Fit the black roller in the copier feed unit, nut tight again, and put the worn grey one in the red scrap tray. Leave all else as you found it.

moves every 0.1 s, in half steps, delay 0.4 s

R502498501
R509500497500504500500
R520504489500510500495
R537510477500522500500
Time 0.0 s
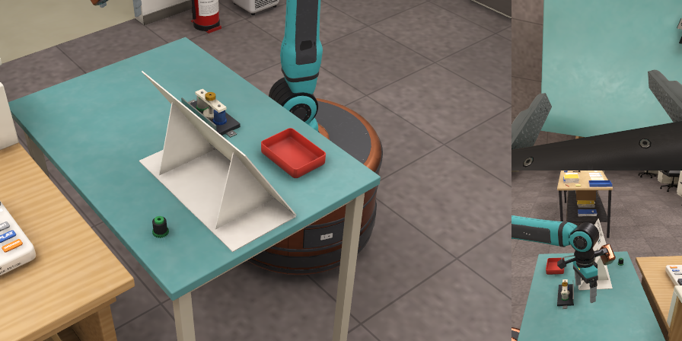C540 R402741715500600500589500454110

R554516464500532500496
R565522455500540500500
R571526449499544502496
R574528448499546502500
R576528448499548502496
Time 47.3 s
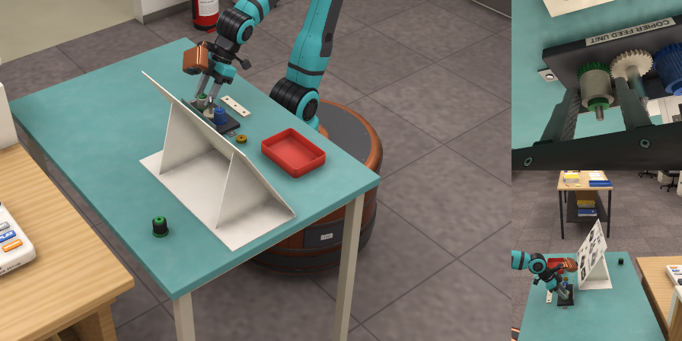C540 R459795678458585467561500421041

hold
hold
hold
hold
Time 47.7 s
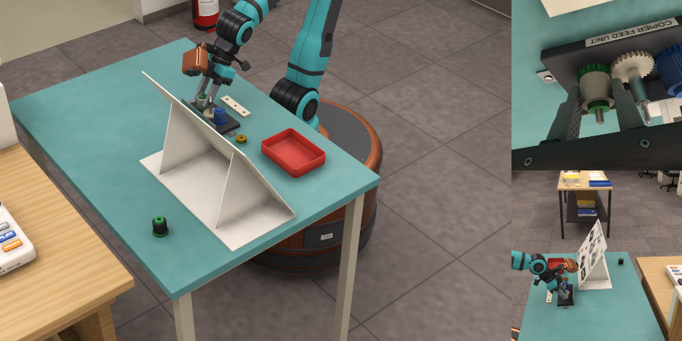C540 R459795678458585467561500421032

R500480500
R500462500
R500442500
R500432500
R500426500
R503424499500498500500
R511420491500488500500
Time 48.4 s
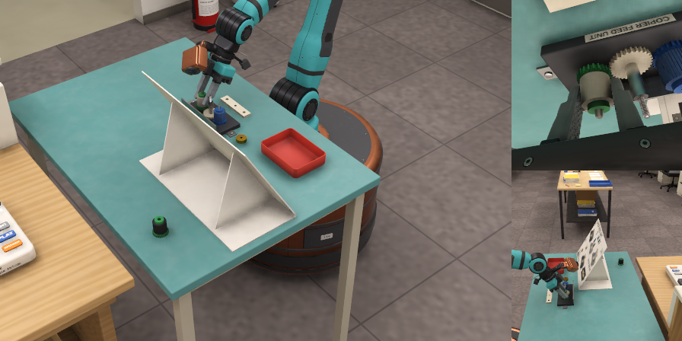C540 R459793678458585467561500421032

R527420477500478500500
R557442452500470500500
R583470428500466500500
R600494413498466499500
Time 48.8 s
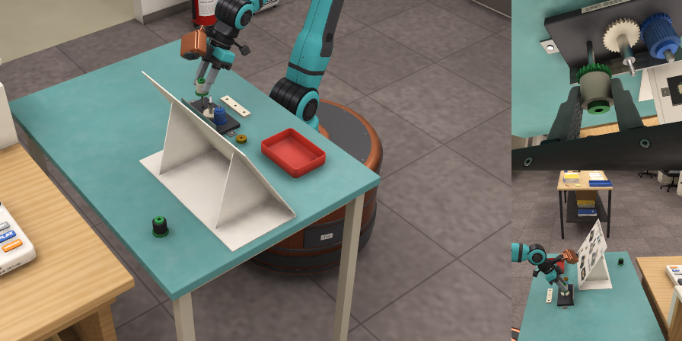C540 R459782678458585468561500421032

R608504409498466499500
R609508407498466499500
R609508407499466497500
R609508407499466497500
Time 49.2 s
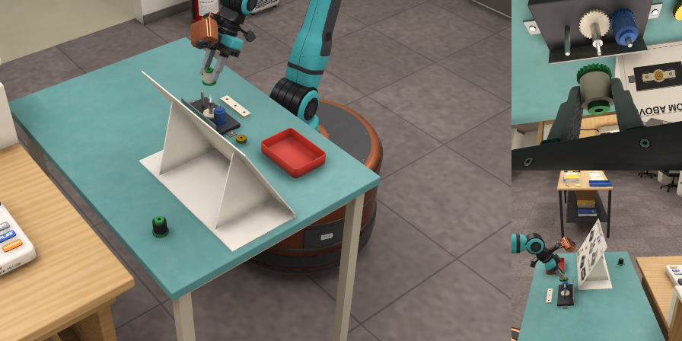C540 R467770671463585462573501431032

R610508410499466497500
R610508410497466498500
R610508410498466496500
R610514410499464497500
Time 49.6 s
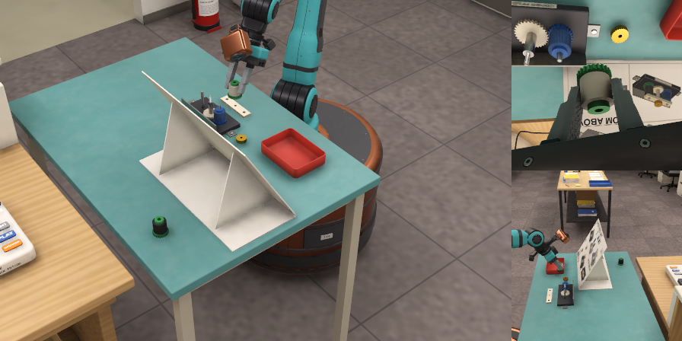C540 R486771655471585456585501447032

R607524413499464497500
R592546425498462499500
R573564443498464499500
R545568465498470499500
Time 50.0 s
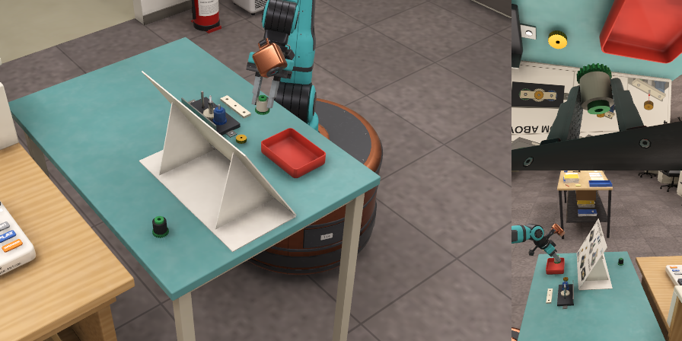C540 R502772641480585451593501463032

R525556485499480497500
R508532498
R502514501498496499500
R501502503500498500500
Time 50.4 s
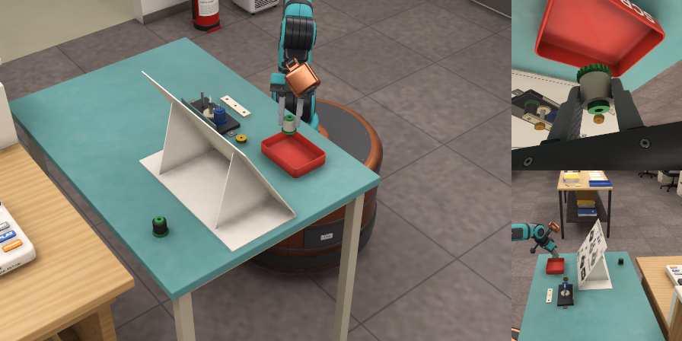C540 R521779625492585448599501487032

hold
hold
R500516500
R500532500
